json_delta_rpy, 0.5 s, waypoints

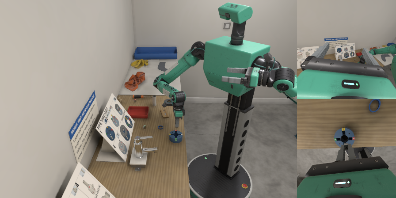R 399 -134 968, 7 2 -100, -59 -80 -6, 11. L 482 242 1491, 42 -91 -7, -91 -41 -7, 110. Base. Camera 1274 736 1899, -51 -69 -51, -79 61 -4

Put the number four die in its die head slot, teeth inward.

{"right": {"position": {"x": -6.7, "y": 22.6, "z": -29.6}, "rotation": {"roll": -1.1, "pitch": 4.2, "yaw": -5.8}, "grip": 0.00}, "left": {"position": {"x": -0.6, "y": 0.3, "z": 0.4}, "rotation": {"roll": 0.0, "pitch": -0.1, "yaw": 0.0}}, "base": {"forward": 0.1, "left": 0.0, "turn_left": 0.0}}
